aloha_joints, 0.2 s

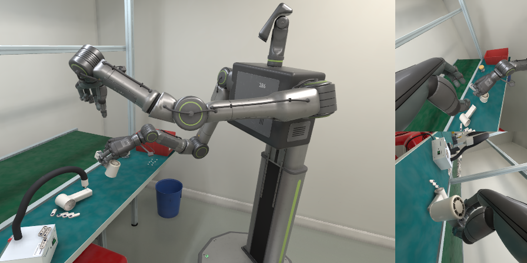R joints 11 12 110 0 -55 -33, 693 -351 152, 53 -47 -70, 81 52 26, 23, tips 21 35 148, 28 75 149, 8 75 148, -12 51 67, -26 49 61. L joints 84 -3 42 62 -96 -44, 718 -166 465, -16 -19 -97, -2 98 -19, 42, tips 18 -26 147, 28 -86 149, 8 -86 149, -12 -48 78, -25 -47 71. Torso joints 789. Camera 829 779 731, -45 -82 -35, -88 46 7
[1.460, -0.050, 0.740, 1.075, -1.670, -0.760, 0.37, 0.018, -0.026, 0.147, 0.028, -0.086, 0.149, 0.008, -0.086, 0.149, -0.012, -0.048, 0.078, -0.025, -0.047, 0.071, 0.194, 0.214, 1.918, 0.007, -0.955, -0.583, 0.20, 0.021, 0.035, 0.148, 0.028, 0.075, 0.149, 0.008, 0.075, 0.148, -0.012, 0.051, 0.067, -0.026, 0.049, 0.061, 0.789]

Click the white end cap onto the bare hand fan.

[1.465, -0.049, 0.737, 1.077, -1.671, -0.759, 0.37, 0.018, -0.026, 0.147, 0.028, -0.086, 0.149, 0.008, -0.086, 0.149, -0.012, -0.048, 0.078, -0.025, -0.047, 0.070, 0.212, 0.210, 1.893, -0.084, -1.086, -0.365, 0.07, 0.024, 0.070, 0.133, 0.025, 0.058, 0.143, 0.007, 0.059, 0.141, -0.012, 0.050, 0.067, -0.026, 0.049, 0.061, 0.789]
